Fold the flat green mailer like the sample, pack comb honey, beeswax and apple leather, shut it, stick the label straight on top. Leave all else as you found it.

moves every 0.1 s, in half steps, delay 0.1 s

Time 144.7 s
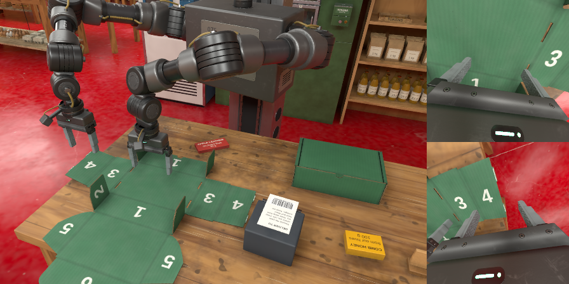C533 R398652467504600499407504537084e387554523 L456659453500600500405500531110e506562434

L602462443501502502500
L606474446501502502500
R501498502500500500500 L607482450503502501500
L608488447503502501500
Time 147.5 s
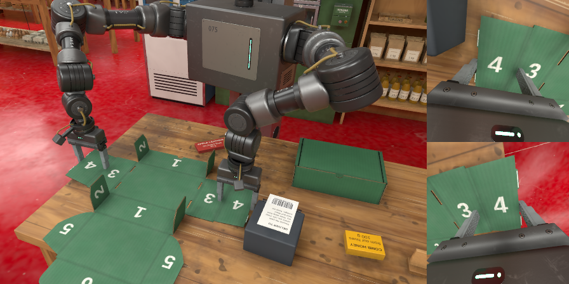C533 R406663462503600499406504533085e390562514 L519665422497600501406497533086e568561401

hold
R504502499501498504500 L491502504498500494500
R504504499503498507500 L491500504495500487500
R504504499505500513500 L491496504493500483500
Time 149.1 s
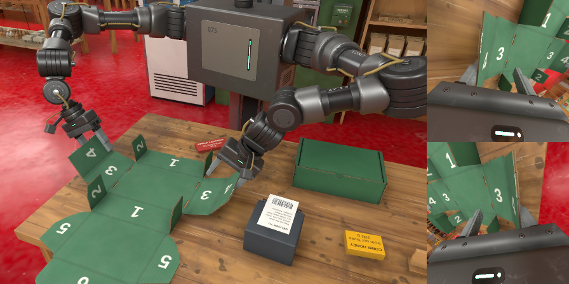C533 R417647458548586483419551528065e381566530 L507647426452586517419449529065e597565403

R559436481504500509490 L442438523496500489490
R580446473504500516500 L421446529494500485500e377424505
R592462466505500517496 L405460533495500483497e355430514
R604484464506500515500 L394482537496500484500
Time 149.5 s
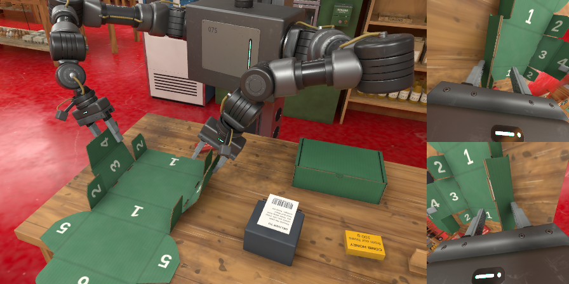C533 R430635454541590485415544530051e385557525 L494635431458590514415456530053e583554403

R604498464504500511500 L394498537496500489500
R572506476 L430506525
R527502492501500502518 L475504508499500498517
R470496512502500506500 L530496488497500493500
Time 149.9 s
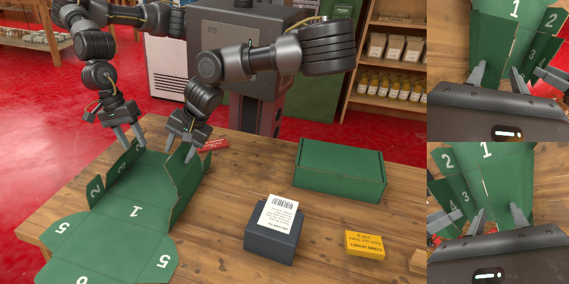C533 R447635447535593488412537531051e395554510 L477634437465593513412463531053e556548407

R434492524505500513540 L568492476494500485540
R417500530506500521500 L583498472492500480536
R420510527508500527527e507468506 L582510473491500476537e518472508
R420516527510500531500 L582516473491500471500
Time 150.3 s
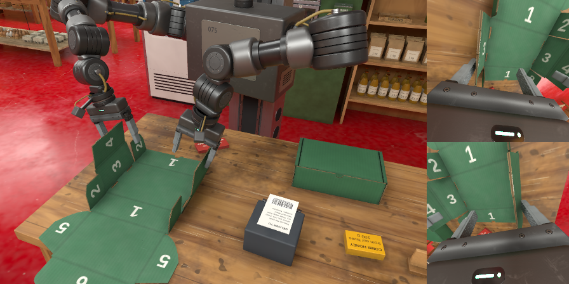C533 R435634452525596491409527532102e394550513 L489634433475596509409473532095e561545407

R425510527511500528500 L578510474491500471500
R450482532509500522500 L555478481492500475500
R480452536507506517480 L523450493493500481500
R510452543504534511500 L472454517
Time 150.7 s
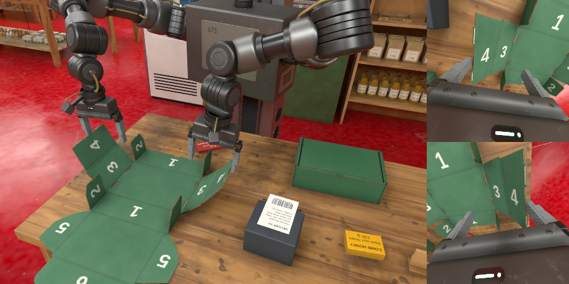C533 R422633458508600497406508533110e395545514 L502633428492600503406492533110e562539409

R532476550504566505500 L431478538498500494500
R540498549505586502500e492498512 L407504547e392498536
R540506547504590500500e496500506 L398518546499500496500
R543512545504590500500e496504501 L404534546
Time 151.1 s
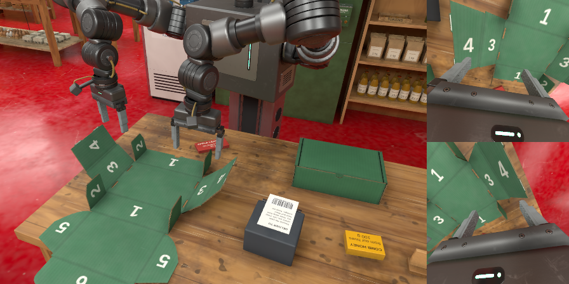C533 R428629467503600498430503572090e395541518 L489629435497600501406496533110e548534415

R545518545503590501500e498512494 L415546542499500498500
R546528540503590501500e501518485 L426564537499500498500
R539538534504590500500e501522480 L436578529499500498500
R534548526504590499500 L450594521499500498500
